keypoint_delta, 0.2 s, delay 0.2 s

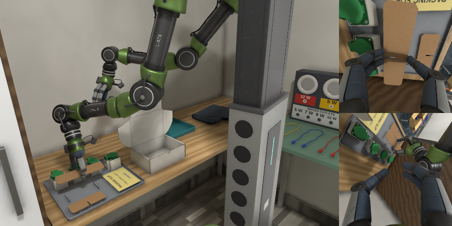R -331 349 1085, -25 70 -67, 6 -68 -73, 30, tips 0 -24 145, 12 23 147, -12 23 147. L -377 559 877, -5 99 10, 57 11 -81, 47, tips 0 32 145, 12 -32 147, -12 -32 147. Base. Camera 653, -1 35 94, 100 3 0

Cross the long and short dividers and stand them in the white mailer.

R502512488502502500499501501t500500500i500500499m500500499 L503432530456490596513455577t500492498i500508499m500508499 B500500500
